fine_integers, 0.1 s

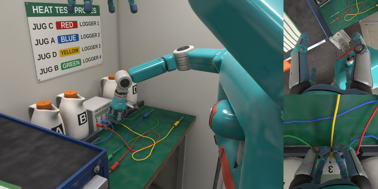R 530 -457 50, 20 -6 -98, 88 46 15, 12, tips 0 -8 122, 13 0 122, 0 17 123, -12 0 123. L 417 -37 543, 0 0 -100, 0 -100 0, 126, tips 0 73 123, 73 0 123, 0 -73 123, -73 0 123. Base. Camera 230 468 532, 18 -92 -34, -98 -19 0
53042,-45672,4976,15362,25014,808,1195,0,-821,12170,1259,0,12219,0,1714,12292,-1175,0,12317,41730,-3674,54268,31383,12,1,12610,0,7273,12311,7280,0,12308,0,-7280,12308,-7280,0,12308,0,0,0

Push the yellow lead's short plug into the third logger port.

53737,-45969,5022,15349,24979,819,0,0,-190,11829,-4,0,11564,0,319,11641,329,0,11472,41737,-3673,54267,31383,12,6,12610,0,7273,12311,7280,0,12308,0,-7280,12308,-7280,0,12308,4,0,-1
